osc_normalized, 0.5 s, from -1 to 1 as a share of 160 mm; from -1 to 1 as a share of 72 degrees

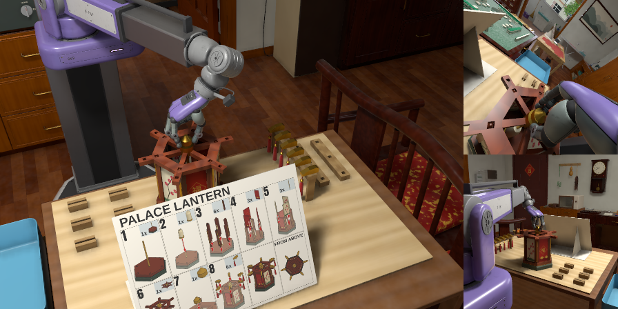R 713 177 1032, 0 -1 -100, -12 -99 1, 27, tips 14 26 122, 23 67 122, 6 68 123, -7 27 65, -16 31 57. Base. Camera 1679 -76 1803, -72 28 -64, 37 93 -1

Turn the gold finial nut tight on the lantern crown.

[0.002, 0.009, 0.000, 0.006, 0.002, 0.761, 0.29, -0.001, -0.017, 0.001, 0.000, 0.018, 0.006, 0.000, 0.024, 0.001, -0.005, 0.019, 0.040, -0.008, 0.000, 0.047, 0.000, 0.000, 0.000]
